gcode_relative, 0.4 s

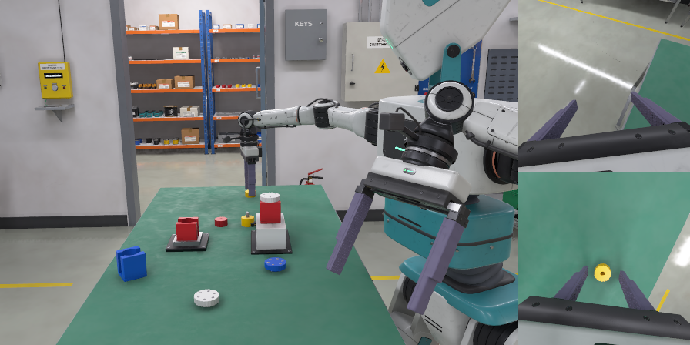R 237 -782 27, 0 0 -100, -19 -98 0, 74. L 472 353 223, 52 14 -84, 26 -97 0, 128. Base. Camera 820 850 521, -34 -91 -24, -93 36 -2

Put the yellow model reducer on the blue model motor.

T1 G91 G1 X0.0 Y0.0 Z0.0 A0.0 B0.0 C0.0 S38.2
